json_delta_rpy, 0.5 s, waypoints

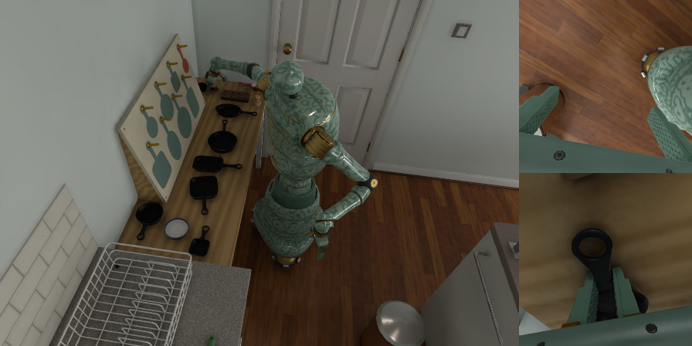R 214 -823 795, 26 -19 -95, 59 81 0, 19. L 158 457 695, 2 -1 -100, -24 -97 0, 110. Base. Camera 867 1153 2218, -32 -60 -73, -90 44 4

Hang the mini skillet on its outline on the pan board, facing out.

{"right": {"position": {"x": -5.5, "y": 9.5, "z": 38.1}, "rotation": {"roll": -0.2, "pitch": 0.2, "yaw": -0.5}, "grip": 0.00}, "left": {"position": {"x": 0.6, "y": -0.8, "z": 0.6}, "rotation": {"roll": 0.1, "pitch": 0.1, "yaw": 0.0}}, "base": {"forward": 0.1, "left": -0.2, "turn_left": 0.0}}
